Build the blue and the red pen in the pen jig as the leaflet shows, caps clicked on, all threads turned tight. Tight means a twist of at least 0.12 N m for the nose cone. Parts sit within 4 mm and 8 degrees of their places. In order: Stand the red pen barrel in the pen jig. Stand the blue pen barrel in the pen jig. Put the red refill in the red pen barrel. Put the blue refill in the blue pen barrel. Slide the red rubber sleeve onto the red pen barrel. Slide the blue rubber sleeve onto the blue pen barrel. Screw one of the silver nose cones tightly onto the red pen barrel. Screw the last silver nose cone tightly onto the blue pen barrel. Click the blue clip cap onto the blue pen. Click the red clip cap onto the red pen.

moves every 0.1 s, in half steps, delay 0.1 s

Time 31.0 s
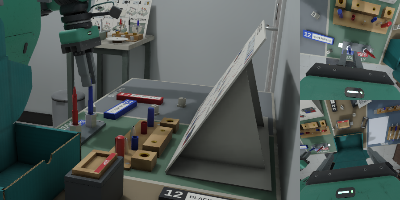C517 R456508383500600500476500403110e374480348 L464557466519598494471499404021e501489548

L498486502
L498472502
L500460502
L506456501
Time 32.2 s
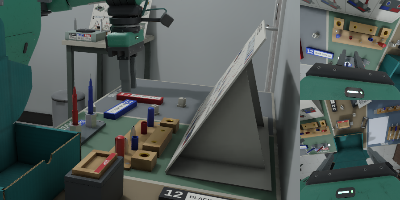C517 R456508383500600500476500403110e374480348 L491561459505600498471499404026e504498552

L535548494502500510500
L516532497501500506500
L504514501
L498504502
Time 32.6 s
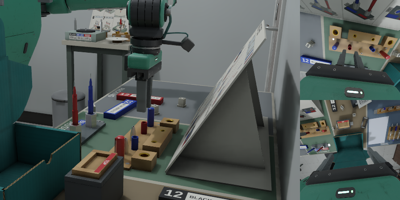C517 R456508383500600500476500403110e374480348 L496568457500600499471499404026e504504551

hold
hold
L500512502
L500530502
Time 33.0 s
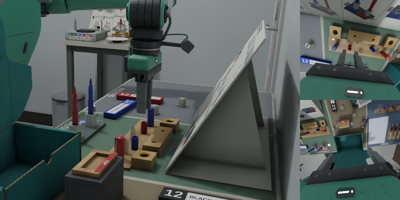C517 R456508383500600500476500403110e374480348 L497570457500600499471499404026e504505551

L500546502
L498550502e500526490
L498536502e499516494
Re502498502 L498520502500500500500
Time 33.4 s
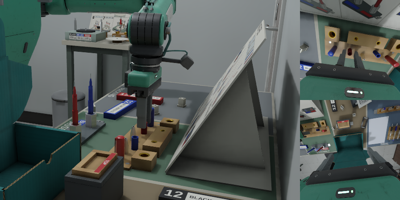C517 R456508383500600500476500403110e374481348 L497579457500600499471499404026e505509550

L498508502
L498500502
hold
hold
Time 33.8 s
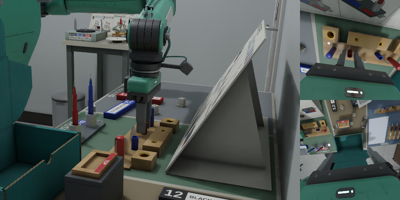C517 R456508383500600500476500403110e373480348 L497581457500600499471499404026e504509550

L500498502500500500486
hold
hold
hold
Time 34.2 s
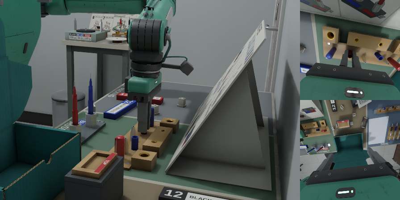C517 R456508383500600500476500403110e373480348 L497581457500600499471499404013e504509550

L498494502
L498482502
L498464502
L498434502
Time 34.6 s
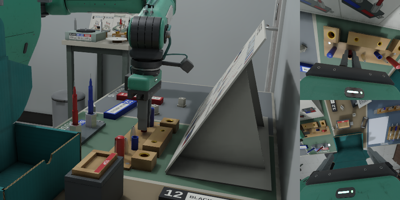C517 R456508383500600500476500403110e373480348 L497577457500600499471499404013e504508550

L496410501
L479402496
L460406491
L438418485
